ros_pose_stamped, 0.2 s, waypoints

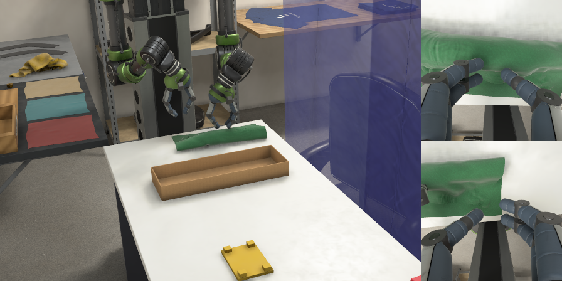R 385 -116 914, -1 0 -100, -14 -99 0, 22, tips 0 -20 145, 12 19 147, -12 19 147. L 435 25 852, 0 0 -100, -18 -98 0, 22, tips 0 21 146, 12 -19 147, -12 -19 146. Base. Camera 2054 -730 1604, -83 36 -42, 42 91 -5
right_pose: {position: {x: 0.3850, y: -0.1159, z: 0.9142}, orientation: {x: 0.997, y: -0.072, z: -0.002, w: 0.000}}
right_gripper: {position: 0.0219}
right_thumb: {thumb_x: 0.0000, thumb_y: -0.0201, thumb_z: 0.1454}
right_index: {index_x: 0.0115, index_y: 0.0188, index_z: 0.1468}
right_middle: {middle_x: -0.0115, middle_y: 0.0190, middle_z: 0.1469}
left_pose: {position: {x: 0.4353, y: 0.0251, z: 0.8522}, orientation: {x: 0.996, y: -0.091, z: 0.000, w: 0.000}}
left_gripper: {position: 0.0225}
left_thumb: {thumb_x: 0.0000, thumb_y: 0.0206, thumb_z: 0.1457}
left_index: {index_x: 0.0115, index_y: -0.0189, index_z: 0.1467}
left_middle: {middle_x: -0.0115, middle_y: -0.0192, middle_z: 0.1463}
base: {forward: 0.0000, left: 0.0000, turn_left: 0.000}

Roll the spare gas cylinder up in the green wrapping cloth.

right_pose: {position: {x: 0.3852, y: -0.1160, z: 0.9140}, orientation: {x: 0.997, y: -0.072, z: -0.002, w: 0.001}}
right_gripper: {position: 0.0221}
right_thumb: {thumb_x: 0.0000, thumb_y: -0.0198, thumb_z: 0.1453}
right_index: {index_x: 0.0115, index_y: 0.0190, index_z: 0.1471}
right_middle: {middle_x: -0.0115, middle_y: 0.0194, middle_z: 0.1470}
left_pose: {position: {x: 0.4578, y: 0.0209, z: 0.8496}, orientation: {x: 0.996, y: -0.091, z: 0.000, w: 0.000}}
left_gripper: {position: 0.0223}
left_thumb: {thumb_x: 0.0000, thumb_y: 0.0209, thumb_z: 0.1457}
left_index: {index_x: 0.0115, index_y: -0.0187, index_z: 0.1467}
left_middle: {middle_x: -0.0115, middle_y: -0.0192, middle_z: 0.1462}
